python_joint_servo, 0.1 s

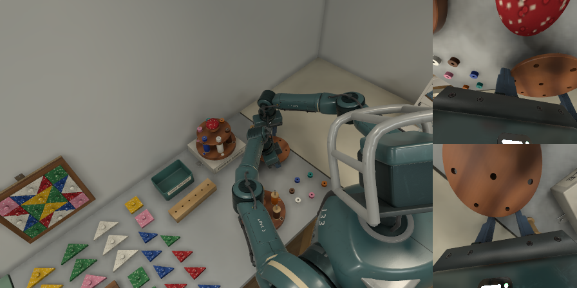R joints 79 27 -96 50 -92 75 54, 607 -257 33, 1 -2 -100, 50 87 -1, 44. L joints 76 -20 -101 31 -70 69 -73, 474 -180 30, -20 -30 -93, 86 -50 -2, 0. Torso joints 378. Base. Camera -31 387 1089, 55 -33 -77, -63 -77 -12
right.servo_j([1.381, 0.470, -1.674, 0.874, -1.606, 1.314, 0.943])
right.gripper.move(0.044)
left.servo_j([1.326, -0.353, -1.769, 0.546, -1.225, 1.208, -1.283])
left.gripper.move(0.000)
torso.move(0.378)
base.move(0.000, 0.000, 0.000)

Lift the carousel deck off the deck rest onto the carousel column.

right.servo_j([1.430, 0.496, -1.663, 0.949, -1.585, 1.378, 0.982])
left.servo_j([1.396, -0.296, -1.751, 0.669, -1.222, 1.208, -1.209])
